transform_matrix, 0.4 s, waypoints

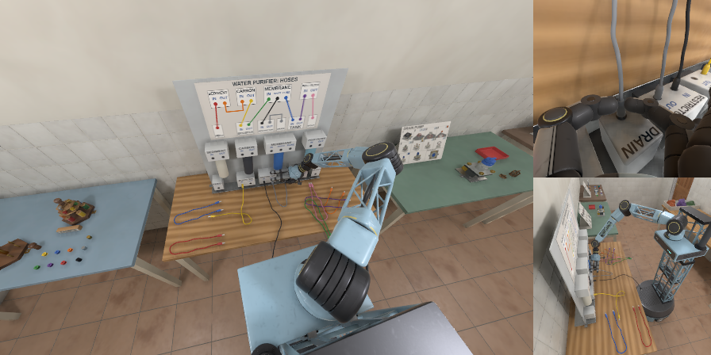R 768 -171 859, 20 53 -82, 12 82 56, 8, tips 0 -18 157, 30 126 155, 0 13 161, -30 125 157. Base. Head -16 50. Camera 14 182 1886, 62 -18 -77, -28 -96 0
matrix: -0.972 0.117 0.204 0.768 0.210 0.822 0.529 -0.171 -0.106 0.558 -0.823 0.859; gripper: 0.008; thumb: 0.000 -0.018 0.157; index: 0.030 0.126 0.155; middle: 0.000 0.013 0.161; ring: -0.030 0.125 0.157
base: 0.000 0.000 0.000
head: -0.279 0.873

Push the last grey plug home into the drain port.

matrix: -0.983 0.055 0.175 0.752 0.142 0.829 0.541 -0.166 -0.116 0.557 -0.823 0.855; gripper: 0.012; thumb: 0.000 -0.021 0.156; middle: 0.000 0.017 0.160; ring: -0.030 0.123 0.159
